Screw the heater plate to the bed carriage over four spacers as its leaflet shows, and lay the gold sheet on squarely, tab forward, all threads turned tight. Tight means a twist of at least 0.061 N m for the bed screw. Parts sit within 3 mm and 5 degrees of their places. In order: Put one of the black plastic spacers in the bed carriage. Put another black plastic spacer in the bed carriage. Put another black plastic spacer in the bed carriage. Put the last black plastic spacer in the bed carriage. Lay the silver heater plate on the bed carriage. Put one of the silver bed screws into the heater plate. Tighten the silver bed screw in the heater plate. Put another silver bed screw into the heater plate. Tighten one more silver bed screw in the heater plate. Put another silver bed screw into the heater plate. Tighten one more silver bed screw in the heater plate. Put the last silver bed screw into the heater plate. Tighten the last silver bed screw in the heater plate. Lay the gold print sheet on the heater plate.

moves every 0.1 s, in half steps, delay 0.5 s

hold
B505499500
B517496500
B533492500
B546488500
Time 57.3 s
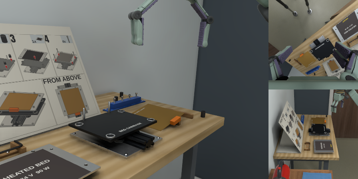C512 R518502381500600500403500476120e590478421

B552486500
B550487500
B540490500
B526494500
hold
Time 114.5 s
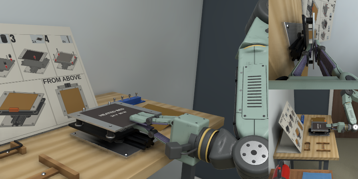C512 R506546395422497562503400499013e582487418

R500502500
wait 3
R519500486
R537492471
R533464472e509470488
R520434484498502498506e527448498
R511424496489502485500e548450533
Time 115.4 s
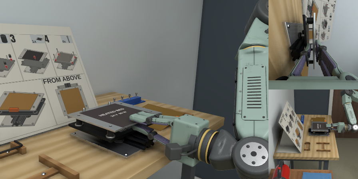C512 R506546395422497562503400499013e581487418

R510434502480502471500e560474572
R512460503470500461500e554514591
R514482501465498456500e539554592
R514492503463498453500e527562575
R511494504463500453500e522544552
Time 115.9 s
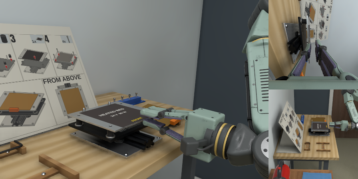C512 R512537390422499562501400500017e587479419

R512496503463500453500e518524532
R514496501463500453500e511522523
R516496503463500453500e509510514
R516494501461500451500e505506507
R516492499461500451500
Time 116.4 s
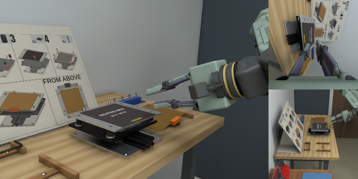C512 R516529391430546555464411529019e597488439

R516494499461500453500
R516494501463500453500
R514494501466498456500e490498490
R510494500473500465500e490490488
R508492500481500475500
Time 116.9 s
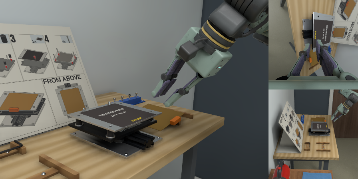C512 R520527391460586531432449553019e598492442

R504498499490500488500
R502500500497500495500
hold
hold
B500501500
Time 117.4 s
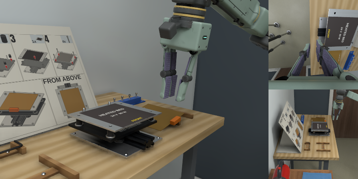C512 R523525391496600502421495561019e595493440

B502506500
B506514500
B511524500
B514531500
B515534500
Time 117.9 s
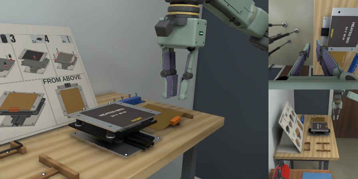C512 R524525391500600500421500561019e594493440

B515534500
B513529500
B510522500
B506513500
hold
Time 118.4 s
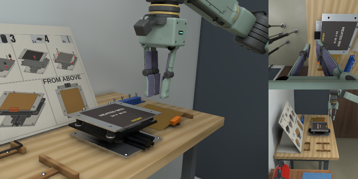C512 R510525394500600500421500561019e581493443

hold
hold
hold
hold
hold
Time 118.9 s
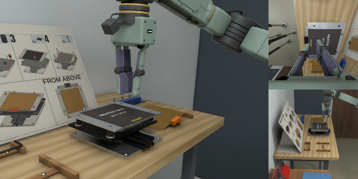C512 R499526396500600500421500561019e570493445

R498482510500496500496
R495468523500488500500
R489480553500472500500e515486507
R483504580500458500500e523490517
R479516596500450500500
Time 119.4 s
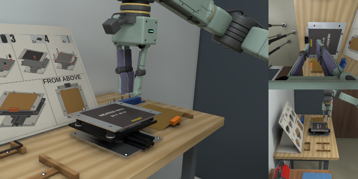C512 R500525396500600500421500561019e570493445

R481516596502450500504
R481518598502448500500
R479520596500450500500e512508513
R480524594500450500500e510498508
R479524596502448500500
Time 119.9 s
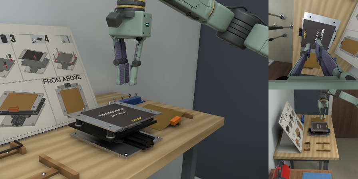C512 R496523411500600499407500537015e574492447

R480526594502450502500
R479532596502450500500
R480532594502450500500
R481532590502450500500
R481532588502454502500
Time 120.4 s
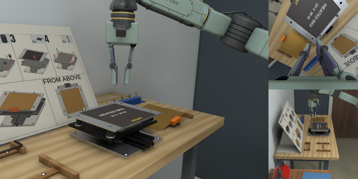C512 R491528437500600499400500491019e576494450

R481532580502458502500
R486530556502468500500
R491528531504482501500
R496516511504492501500
hold
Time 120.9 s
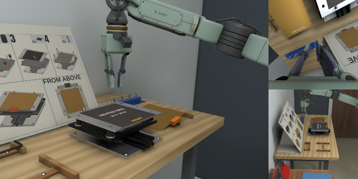C512 R486537461500600499414499448019e572500449

hold
hold
hold
R500502500
hold
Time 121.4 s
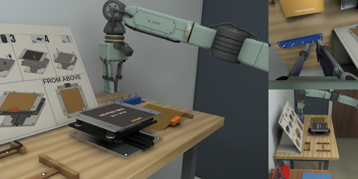C512 R484543470500600500424500435019e569502447

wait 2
R502510498500500500496
R505522497
R505528497
R504524499
R500512500
